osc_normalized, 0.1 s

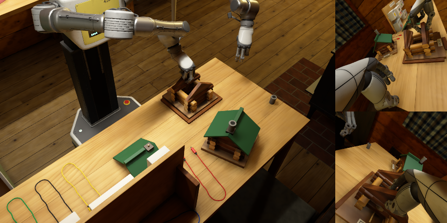R 511 191 123, 1 0 -100, 100 6 1, 9, tips 17 38 134, 24 64 135, 3 63 135, -11 46 60. L 583 482 141, 0 0 -100, -67 75 0, 37, tips 14 -24 134, 26 -77 136, 7 -77 135, -11 -44 71. Base. Camera 1281 -606 1194, -48 42 -77, 66 75 0

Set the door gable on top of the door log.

[0.004, 0.004, -0.003, 0.000, 0.000, 0.000, 1.00, 0.000, 0.000, 0.000, 0.000, 0.000, 0.000, 0.000, 0.000, 0.000, 0.000, 0.000, 0.000, 0.000, 0.000, 0.000, 0.000, 0.000, 0.000, 0.29, 0.000, 0.000, 0.000, 0.000, 0.000, 0.000, 0.000, 0.000, 0.000, 0.000, 0.000, 0.000, 0.000, 0.000, 0.000]
